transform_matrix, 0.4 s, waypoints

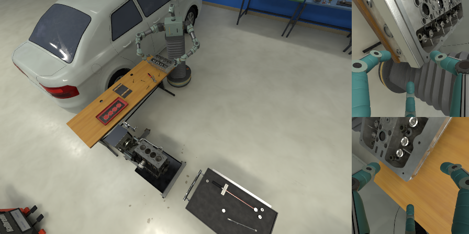R 386 -454 913, -40 29 -87, 65 -57 -50, 118, tips 0 -67 146, 58 33 147, -58 33 147. L 446 -6 862, -40 -62 -68, -37 -57 73, 80, tips 0 48 147, 42 -24 146, -42 -24 146. Base. Camera 2406 183 2515, -49 -8 -87, -2 100 -9
right matrix: 0.639 0.654 -0.405 0.386 0.768 -0.570 0.292 -0.454 -0.040 -0.497 -0.867 0.913; gripper: 0.118; thumb: 0.000 -0.067 0.146; index: 0.058 0.033 0.147; middle: -0.058 0.033 0.147
left matrix: 0.840 -0.369 -0.397 0.446 -0.542 -0.572 -0.615 -0.006 0.000 0.732 -0.681 0.862; gripper: 0.080; thumb: 0.000 0.048 0.147; index: 0.042 -0.024 0.146; middle: -0.042 -0.024 0.146
base: 0.000 0.000 0.000

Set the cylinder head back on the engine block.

right matrix: 0.633 0.557 -0.537 0.380 0.773 -0.494 0.399 -0.450 -0.043 -0.668 -0.743 0.841; gripper: 0.119; index: 0.059 0.034 0.147
left matrix: 0.840 -0.370 -0.397 0.443 -0.542 -0.571 -0.616 -0.009 0.001 0.733 -0.680 0.859; index: 0.042 -0.023 0.146
